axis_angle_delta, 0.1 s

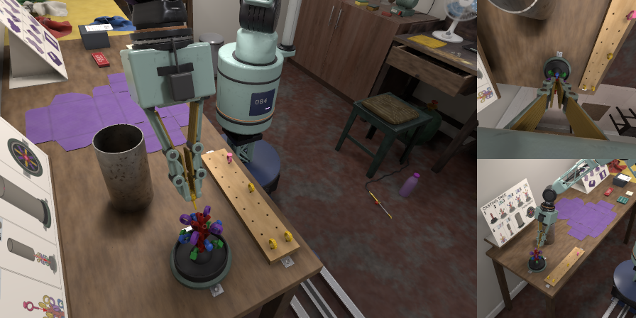R 694 -573 183, 34 0 -94, 1 100 0, 6. Base. Camera 1030 -699 579, -61 42 -67, 49 87 8

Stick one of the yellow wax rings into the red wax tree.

position: 0.3 0.0 -0.3; rotation: 0.75 0.64 0.17 0.1; gripper: 0.0
base: 0.0 0.0 0.0
